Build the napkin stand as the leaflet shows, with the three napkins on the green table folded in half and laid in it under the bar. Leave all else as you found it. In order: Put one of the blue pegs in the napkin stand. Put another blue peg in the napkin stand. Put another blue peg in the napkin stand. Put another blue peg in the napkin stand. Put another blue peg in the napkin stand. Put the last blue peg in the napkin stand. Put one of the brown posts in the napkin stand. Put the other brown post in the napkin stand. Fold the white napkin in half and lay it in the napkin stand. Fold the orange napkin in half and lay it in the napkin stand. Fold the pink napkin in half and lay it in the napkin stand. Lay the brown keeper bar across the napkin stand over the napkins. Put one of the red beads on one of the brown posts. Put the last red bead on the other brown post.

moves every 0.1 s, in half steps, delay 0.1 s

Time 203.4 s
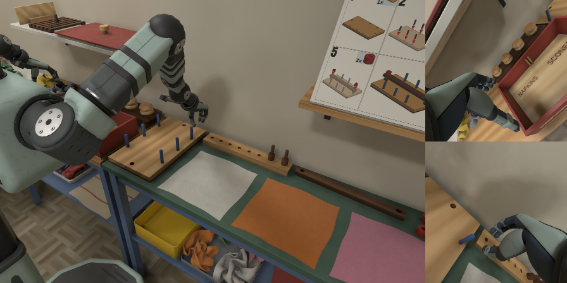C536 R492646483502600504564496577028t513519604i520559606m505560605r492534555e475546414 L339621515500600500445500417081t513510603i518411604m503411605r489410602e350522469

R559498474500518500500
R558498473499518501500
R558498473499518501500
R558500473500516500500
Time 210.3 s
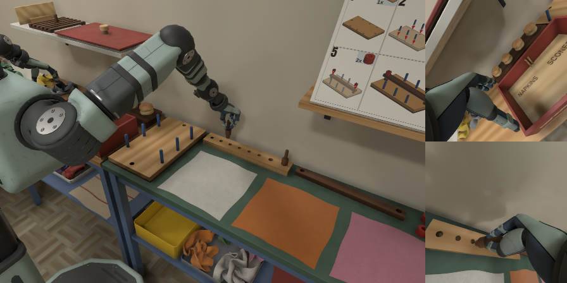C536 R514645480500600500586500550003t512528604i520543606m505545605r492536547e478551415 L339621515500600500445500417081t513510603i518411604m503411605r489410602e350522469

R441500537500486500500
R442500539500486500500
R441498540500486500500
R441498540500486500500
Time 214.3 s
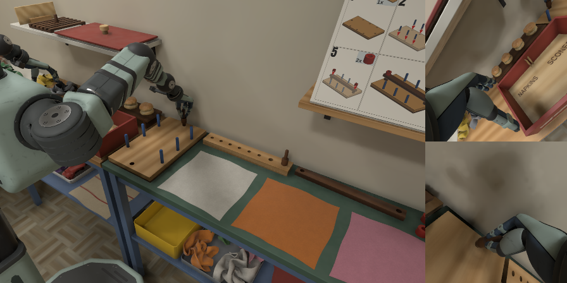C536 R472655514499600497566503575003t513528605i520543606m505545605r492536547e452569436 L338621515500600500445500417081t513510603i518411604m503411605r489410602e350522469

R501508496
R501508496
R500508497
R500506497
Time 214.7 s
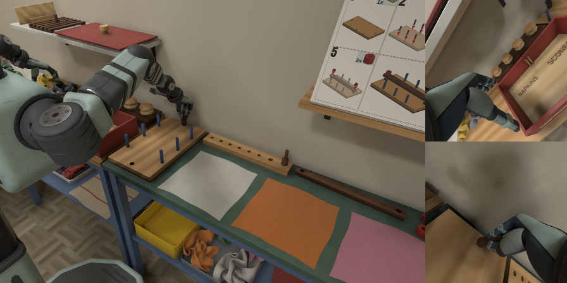C536 R472657513499600496566503575003t513528605i520543606m505545605r492536547e452570436 L338621515500600500445500417081t513510603i518411604m503411605r489410602e350522469

R500506497
R500506497
R500506497t503514495m500498499
R500504497
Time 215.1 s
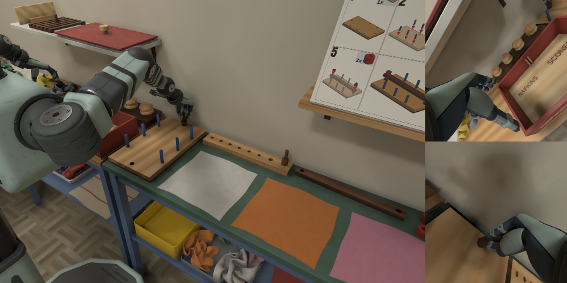C536 R472659514500600497566503575003t513528605i520543606m505545605r492536547e452571437 L338621515500600500445500417081t513510603i518411604m503411605r489410602e350522469

R501504496
R500498497t504517494i498492497m500497499
hold
hold
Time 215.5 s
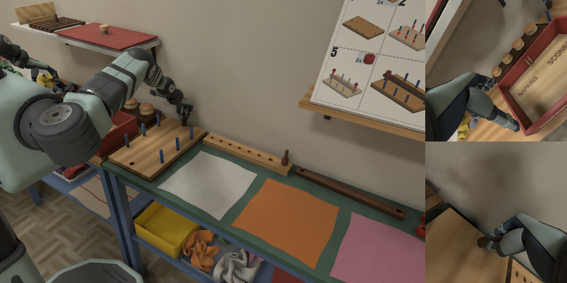C536 R472659514500600497566503575002t512528604i521543606m505545605r492536547e452571437 L338621515500600500445500417081t513510603i518411604m503411605r489410602e350522469

Ri497493497
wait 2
R501502496t504514495i498494498m500498499
R500508494
R500512494t504515495
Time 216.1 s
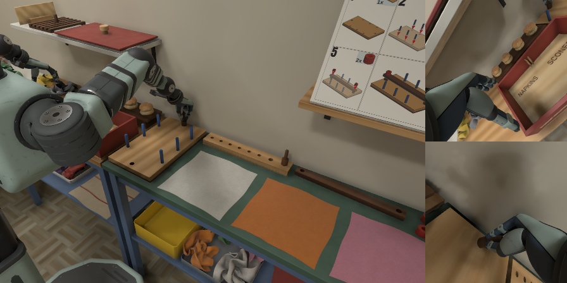C536 R472659514500600497566503575003t512528604i521543606m505545605r492536547e452572437 L338621515500600500445500417081t513510603i518411604m503411605r489410602e350522469

R500514494t504516494i497492497m500496498
R500516494t504517493i496491496m500495497
R500518494499500501500t504518493
R500520494i496490496
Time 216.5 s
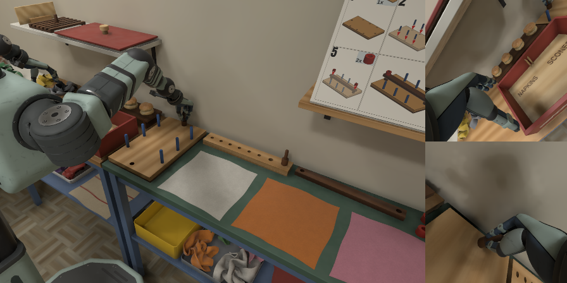C536 R472659514500600498566502575002t513529604i521544606m505545605r492536547e452572437 L338621514500600501445500417081t513510603i518411604m503411605r489410602e350522469

hold
Rt502516494m500493496
hold
hold
R500504497499500501500
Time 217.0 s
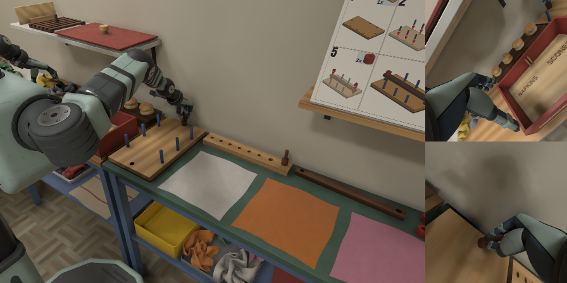C536 R472659514500600499566501575002t512529604i520544606m505545605r492536547e452572437 L338621514500600501445500417081t513510603i518411604m503411605r489410602e350522469

R500504494496500501500
R501500496
R500494494
R500492497
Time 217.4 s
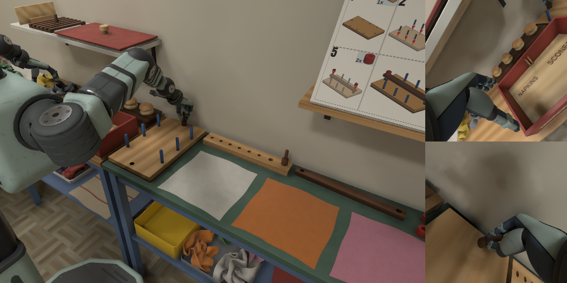C536 R472659514500600497566502575003t512529604i520544606m506546605r492536547e452571437 L338621515500600500445500417081t513510603i518411604m503411605r489410602e350522469

R500494497t502513495i498491496m499493496
Rt502512497m499494497
Rt502511497i498492497
hold
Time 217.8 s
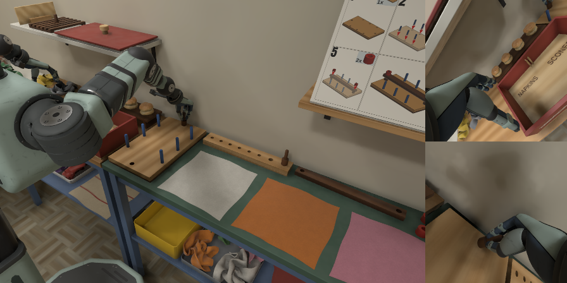C536 R472658514500600497566503575003t512529604i520544606m505546605r492536547e452571437 L338621515500600500445500417081t513510603i518411604m503411605r489410602e350522469

hold
R501498496
hold
R501498496
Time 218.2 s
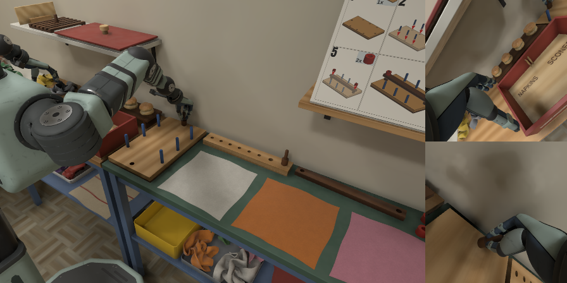C536 R472658513500600497566503575003t512529604i520544606m505546605r492536547e452571437 L338621515500600500445500417081t513510603i518411604m503411605r489410602e350522469

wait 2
R501500496
R501502496
R499504496
R499504496
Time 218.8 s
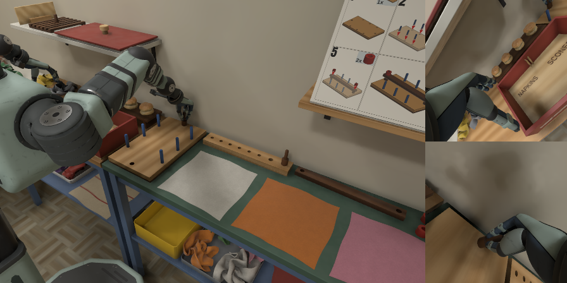C536 R473658513499600497566503575003t512529604i520544606m505546605r492536547e452571437 L338621515500600500445500417081t513510603i518411604m503411605r489410602e350522469

hold
hold
Rt501506498i499496498m500497498
Rt500501500i500499500m500499500
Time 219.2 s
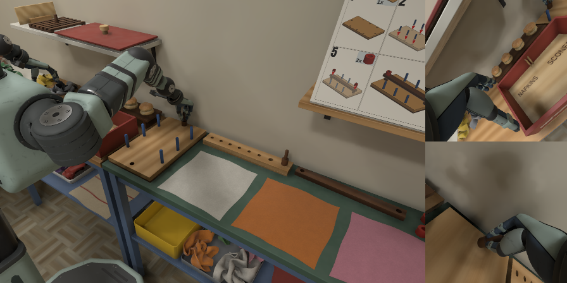C536 R472659513500600497566503575003t512529604i520545606m505546605r492536547e452571437 L338621515500600500445500417081t513510603i518411604m503411605r489410602e350522469

Rt500499500i500501500m500501500
Rm500501500
Rt500499500i500502500m500501500
Rt500499500i500505501m500502500
Rt501496500i500508500m500507500
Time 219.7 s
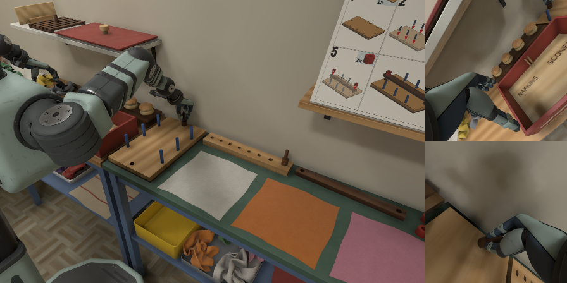C536 R472659513499600497566503575006t512526605i520544606m505546605r492536547e452571437 L338621515500600500445500417081t513510603i518411604m503411605r489410602e350522469

Rt501492500i501515498m500512500r500499504
Ri500517496m500515500r500499505
Rt500496500i500517496m501514500r500500506
Rt500500499i499506500m501514500r500499505
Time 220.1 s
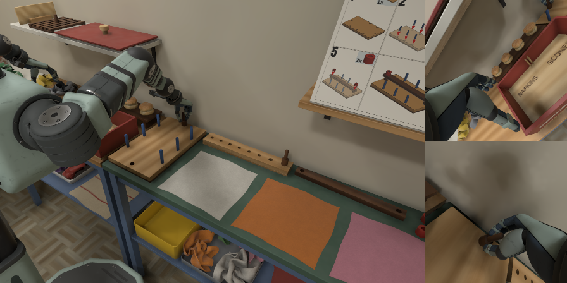C536 R471659512499600497566503575023t512520605i520559604m505552604r492535551e452571436 L338621514500600501445500417081t513510603i518411604m503411605r489410602e350522469

Rt500502500i500500502m501512500r500499504
Ri500497502m501512500
Ri500496501m501513501
Ri500497501
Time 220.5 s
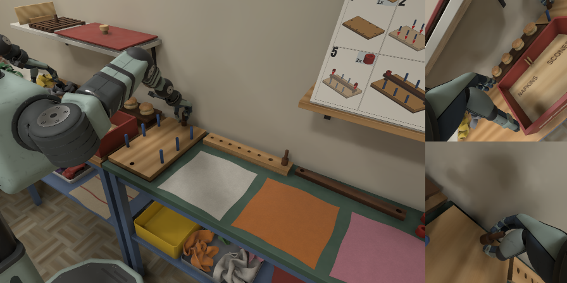C536 R471659512500600497566502575024t512521605i520560605m505555603r492534555e452571437 L338621514500600501445500417081t513510603i518411604m503411605r489410602e350522469

Ri500498500m502514502
R513492507i500498500
R510486507m502514503
R510474507m501515502
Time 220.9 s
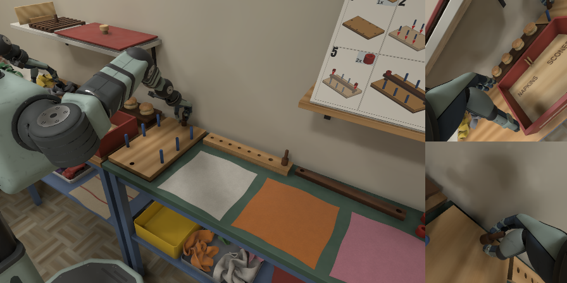C536 R471659512500600497567503575023t512521605i520559605m505556604r492534555e452571436 L338621514500600501445500417081t513510603i518411604m503411605r489410602e350522469

R510460507i499498500m501515502
R510446507i500499500
R511434506
R520436497503502500500i500501500
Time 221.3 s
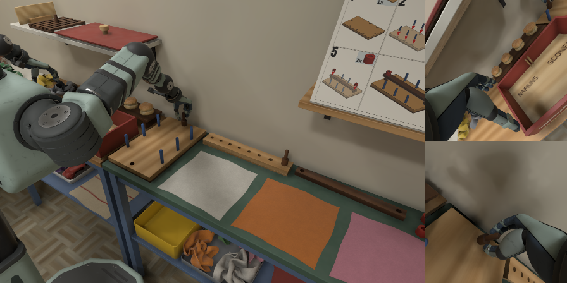C536 R471653512499600496567504575024t512521605i520557605m505559606r492534555e452564435 L338621514500600500445500417081t513510603i518411604m503411605r489410602e350522469

R539450483503506500500
R556466469501510499500m501510500
R565480460501512499500m500508500
R566488456503514500500m500506500
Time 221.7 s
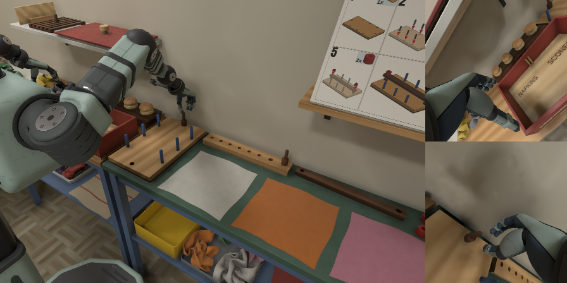C536 R478645507499600497570503571027t512521605i520558605m507564606r492534555e458556431 L338621515500600500445500417081t513510603i518411604m503411605r489410602e350522469

R563494456503514500500m499503500
R559494454501514499500m499500500
R556494452500514500500m499497500
R556494452500514500500m499492499
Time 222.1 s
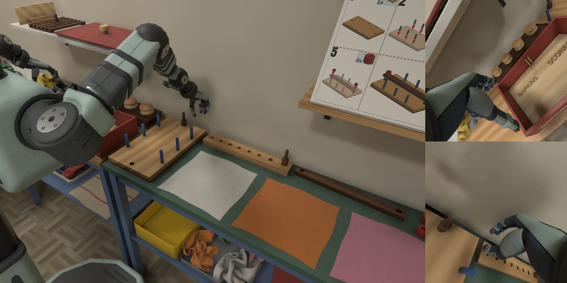C536 R491644497499600498577502563028t512521605i520558605m506567606r492534555e466553425 L339621515500600500445500417081t513510603i518411604m503411605r489410602e350522469

R556496452501514499500m500492499
R555498453501514499500m500494499
R556498454501512499500
R559498454500512500500
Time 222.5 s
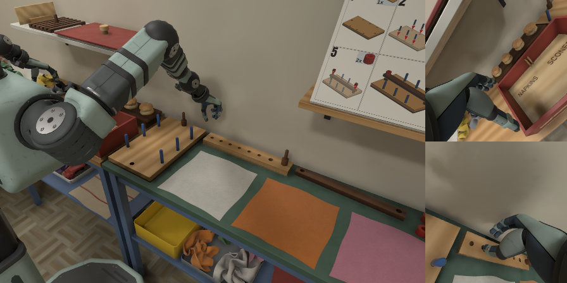C536 R504644487500600499584501555024t512521605i520558605m505559605r492534555e472550420 L338621515500600500445500417081t513510603i518411604m503411605r489410602e350522469

R558498456500512500500
R559500457500512500500
R561498459501512499500
R562500457501512499500
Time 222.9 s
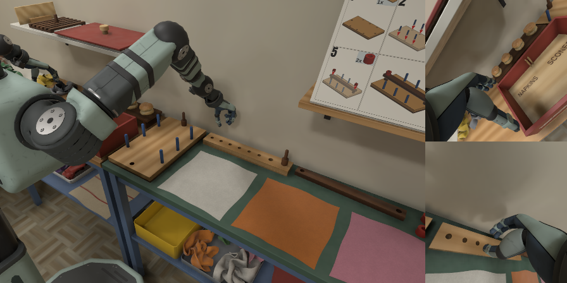C536 R517644478500600499588500547024t512521605i520558605m505558605r492534555e478550414 L338621515500600500445500417081t513510603i518411604m503411605r489410602e350522469

R561500459500510500500
R562500460500510500500
R563500461500510500500
R563502461500510500500
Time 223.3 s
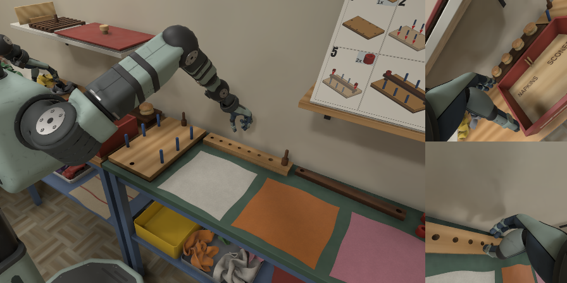C536 R531644470500600500592500540024t512521605i520558605m505558605r492534555e484552410 L339621515500600500445500417081t513510603i518411604m503411605r489410602e350522469

R562500463500510500500
R562500463500510500500
R563500461500510500500
R563500461501510499500
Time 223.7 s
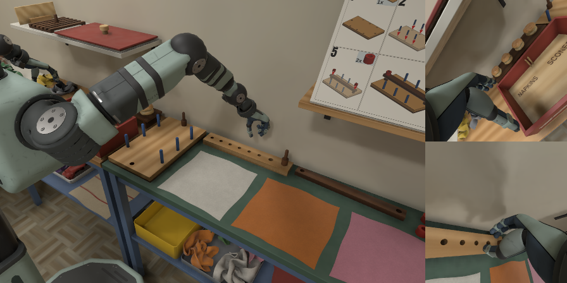C536 R545644462500600499595500532024t512521605i520558605m505558605r492534555e488555406 L339621515500600500445500417081t513510603i518411604m503411605r489410602e350522469

R563502461501510499500
R562502463500510500500
R562500463500510500500
R558506464500510500500
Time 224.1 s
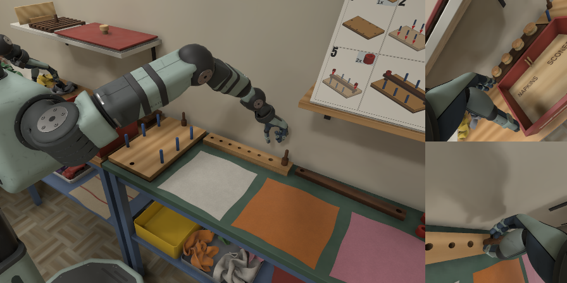C536 R559645454500600500597500525024t512521605i520558605m505558605r492534555e492561404 L339621514500600500445500417081t513510603i518411604m503411605r489410602e350522469

R546522470500508500500
R528534480501506499500
R511542491
R500540497
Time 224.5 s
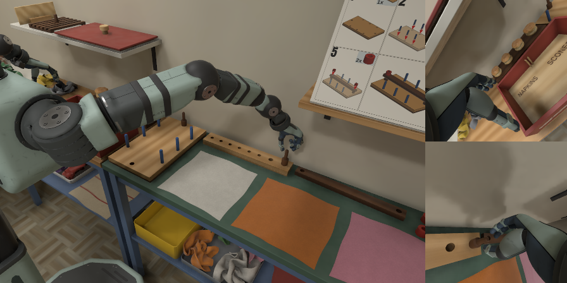C536 R568651449500600500598500520024t512521605i520558605m505558605r492534555e494571404 L339621514500600500445500417081t513510603i518411604m503411605r489410602e350522469

R497532500
R499522499
R497514497
R497506497
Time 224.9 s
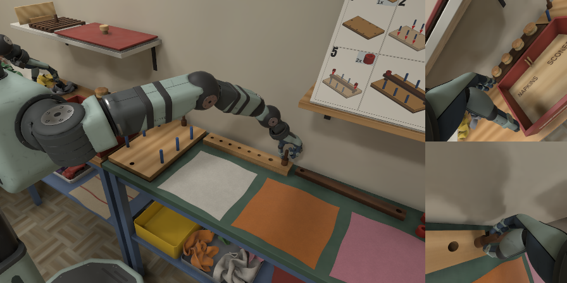C536 R568658449500600500598500520024t512521605i520558605m505558605r492534555e494575405 L339621514500600500445500417081t513510603i518411604m503411605r489410602e350522469

hold
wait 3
R496498499
hold
hold
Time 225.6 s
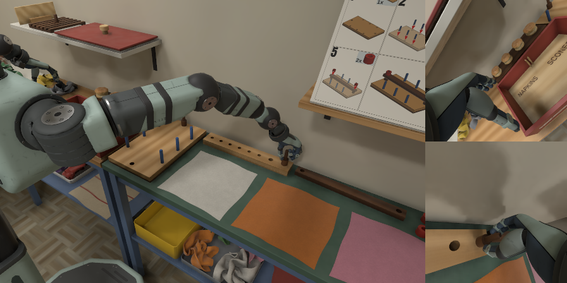C536 R568658449500600500598500520024t512521605i520558605m505558605r492534555e494575405 L339621514500600500445500417081t513510603i518411604m503411605r489410602e350522469

hold
R497498503i500499500
Rt500505499i500497500m500498500
R497498500t500501500i500498500m500499500
R497498500t500503500i500498500m500499500
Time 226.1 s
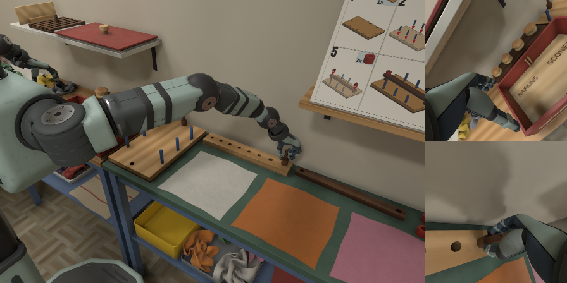C536 R568658450500600500598500520021t513523604i520556606m505557605r492534555e494576405 L339621514500600500445500417081t513510603i518411604m503411605r489410602e350522469

Rt500499500m500499500
hold
Rt500501500i500498500
Rt500504500i500495500m500496500
Ri500494500m500495500
Rt500504500i500494500
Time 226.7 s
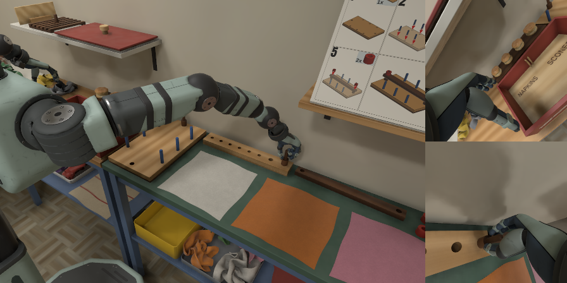C536 R568658450500600500598500520015t513525604i520552606m505554605r492534555e494576405 L339621514500600500445500417081t513510603i518411604m503411605r489410602e350522469

Rt500504500i500494500m500495500
Rt500504500i500494500m500495500
Rt500499500i500497500m500495500
Rt500499500i500499499m500495500
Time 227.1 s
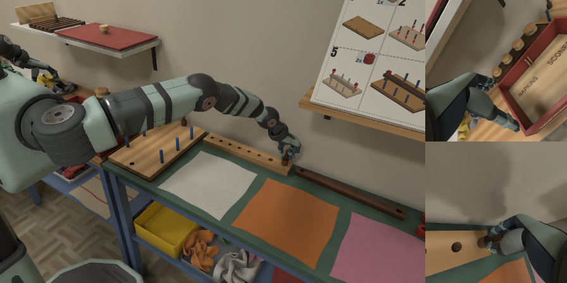C536 R568658450500600500598500520006t512528605i520547606m505548605r492534555e494576405 L339621514500600500445500417081t513510603i518411604m503411605r489410602e350522469

Rt500502500i500497499m500499500
Rt501511497i499494498m500499498r500500499
Rt502516495i498492498m500497498r500500497
Rm500495497
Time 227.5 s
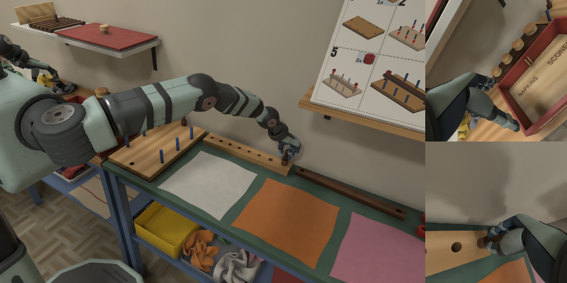C536 R568658450500600500598500520004t512529605i521545606m505547605r492534555e494576405 L339621514500600500445500417081t513510603i518411604m503411605r489410602e350522469

hold
Ri498492497m499494497r500500498
Rr500500498
hold
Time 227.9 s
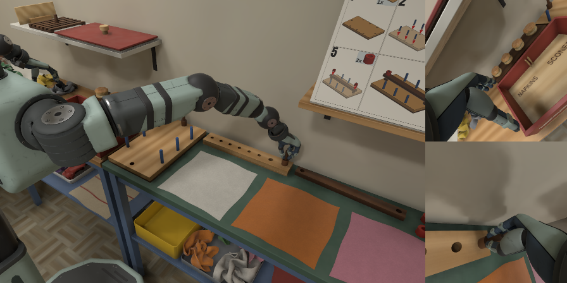C536 R568658450500600500598500520003t512530604i520545606m505547605r492534551e494576405 L339621514500600500445500417081t513510603i518411604m503411605r489410602e350522469

Rr500500498
R497496497t502513496r500500498
R497492497t502514495m500494497r500500498
R500484497i498492497r500501498
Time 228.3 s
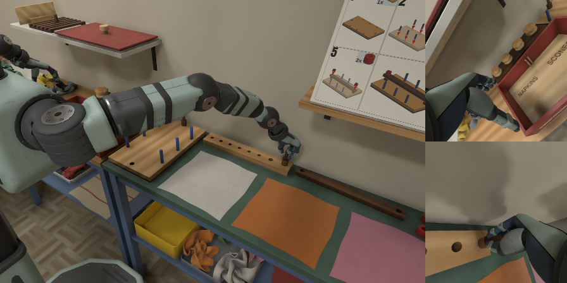C536 R568658450500600500598500520003t512530604i521544606m505547605r492534549e494575405 L339621514500600500445500417081t513510603i518411604m503411605r489410602e350522469

R500476497t503514495
R497468497
R494460497t503512496i497493497m500495498r500501499
R490454499500498500500
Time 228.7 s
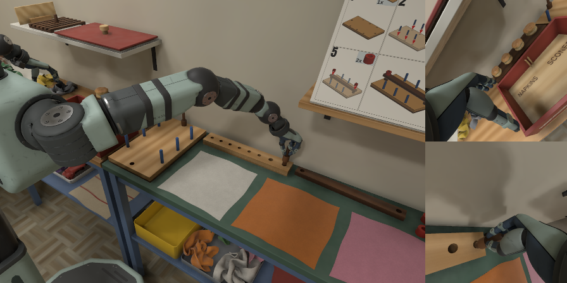C536 R568652450500600500598500520003t512530604i521544606m505547605r492535547e494570404 L339621514500600500445500417081t513510603i518411604m503411605r489410602e350522469

R475454503500492500500
R459460504500488500500
R446472506500486500500e497452480
R436484510500484500500
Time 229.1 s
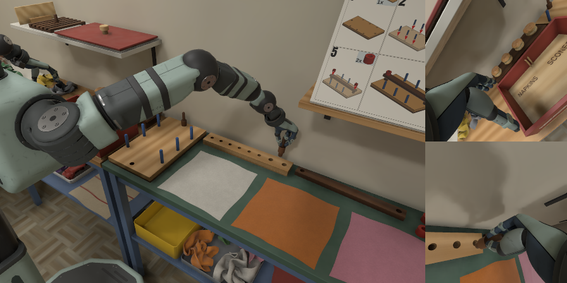C536 R560643451500600500596500527003t512530604i520545606m506547605r492536547e493558400 L339621514500600500445500417081t513510603i518411604m503411605r489410602e350522469

R432488512499480501500
R434490510499480501500
R434490510500482500500
R434488510500482500500
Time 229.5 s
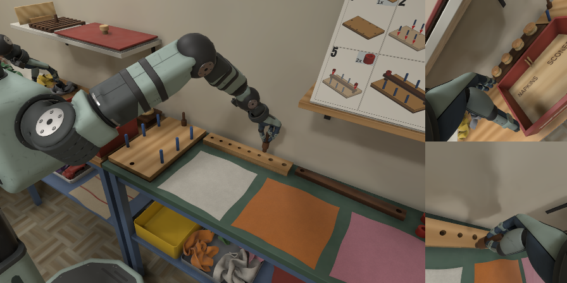C536 R546641454500600500591500541003t512530604i520545606m506547605r492536547e491549397 L339621515500600500445500417081t513510603i518411604m503411605r489410602e350522469

R434488510501482501500
R434490510501482501500
R434490510500480500500
R434490510500480500500
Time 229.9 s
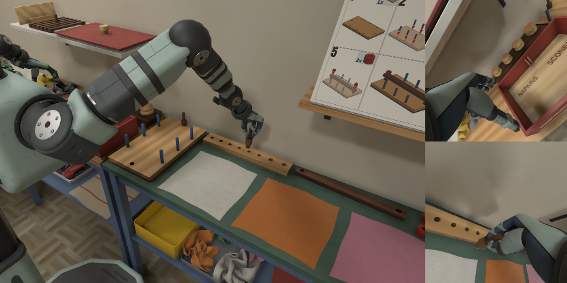C536 R531639456500600500584500554003t512530604i520545606m506547605r492536547e488543395 L339621514500600500445500417081t513510603i518411604m503411605r489410602e350522469

R434490510500482500500
R432490509500482500500
R434492507499480501500
R435492506500480503500
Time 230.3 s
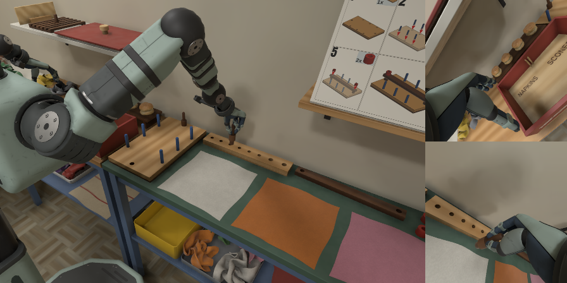C536 R516638458500600500575500566003t512530604i520545606m506547605r492536547e485538395 L339621515500600500445500417081t513510603i518411604m503411605r489410602e350522469

R435492506501482501500e491488497
R434494505500482500500e492490500
R434494505500480500500
R434496505500480500500
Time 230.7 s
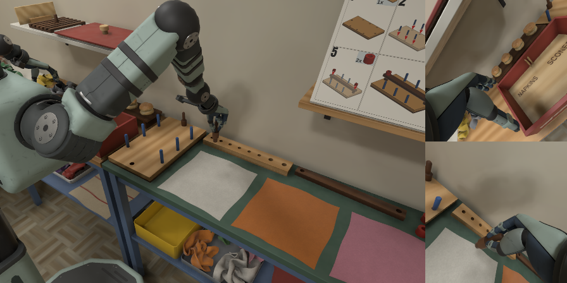C536 R502636460500600500565500576003t512530604i520545606m506547605r492536547e483535394 L339621515500600500445500417081t513510603i518411604m503411605r489410602e350522469

R434496505500482500500
R435496503500482500500
R435496503500480500500
R435496503500480500500
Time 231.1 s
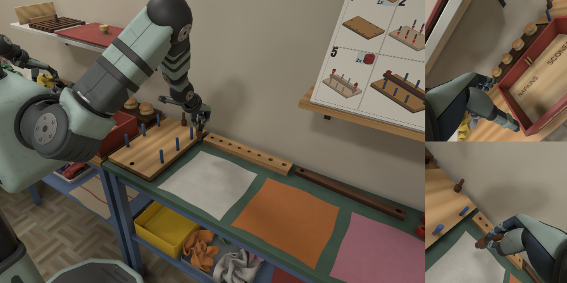C536 R487636461500600500553500585003t512530604i520545606m506547605r492536547e479532396 L339621515500600500445500417081t513510603i518411604m503411605r489410602e350522469

R435496503501480501500
R435496503501480501500
R435496503500482500500
R435496503500482500500
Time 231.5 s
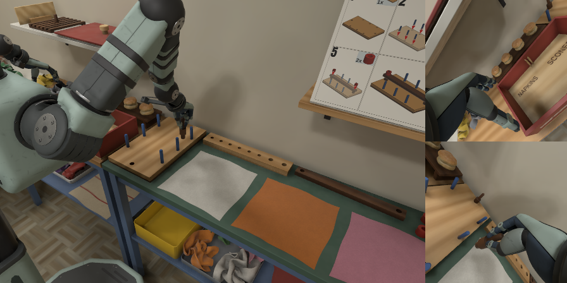C536 R473635463500600500540500592003t512530604i520545606m506547605r492536547e475530399 L339621515500600500445500417081t513510603i518411604m503411605r489410602e350522469

R438496503500482500500t503511496m499494497
R445496502500484500500
R455496500500486500500
R462496502501488501500
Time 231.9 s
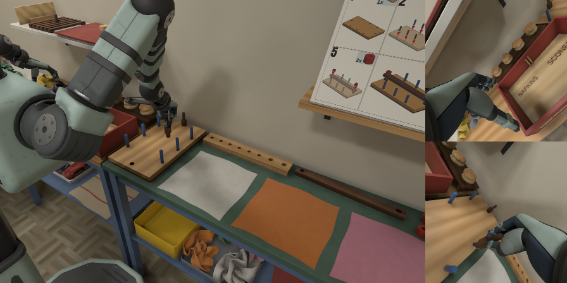C536 R461634464500600500528500596003t513530604i520545606m505547605r492536547e470529402 L338621515500600500445500417081t513510603i518411604m503411605r489410602e350522469

R469498500500490500500
R476498499500494500500t502512496
R487498499
R497500497500498500500
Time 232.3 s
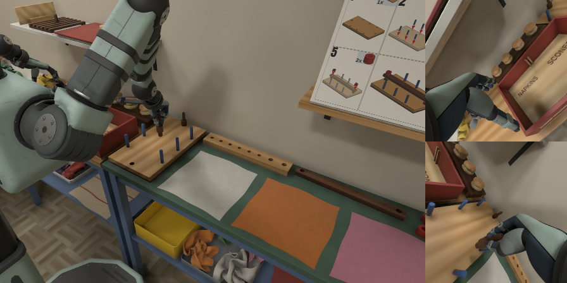C536 R455634464500600500524500597003t512530604i520545606m505547605r492536547e468528403 L338621515500600500445500417081t513510603i518411604m503411605r489410602e350522469

hold
hold
hold
hold
hold
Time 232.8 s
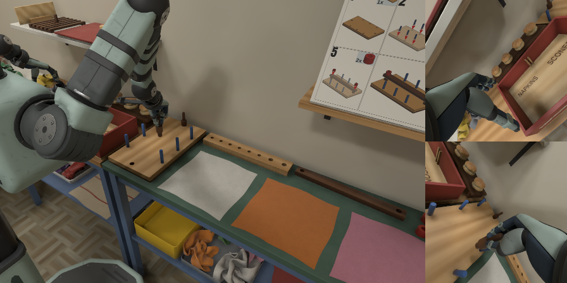C536 R455634464500600500523500597003t512530604i520545606m505547605r492536547e468528403 L338621515500600500445500417081t513510603i518411604m503411605r489410602e350522469

R501500499
hold
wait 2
B500496500
B499484500
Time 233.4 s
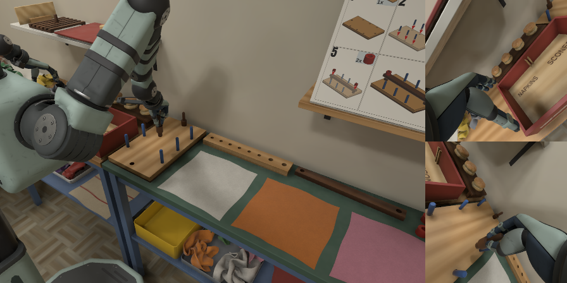C536 R456635464500600500523500597003t512530604i520545606m505547605r492536547e469528403 L339621515500600500445500417081t513510603i518411604m503411605r489410602e351522469

B498469500
B497456500
B496449500
R507498493 B496449500
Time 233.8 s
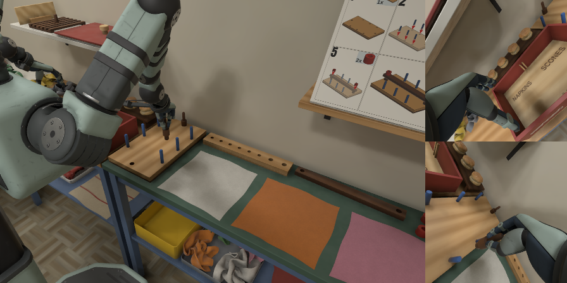C536 R467635455500600500523500597003t512530604i520545606m505547605r492536547e483528392 L350621506500600500445500417081t513510603i518411604m503411605r489410602e365522458

B497456500
Rt502513496i498491497 B498469500
B499485500
hold
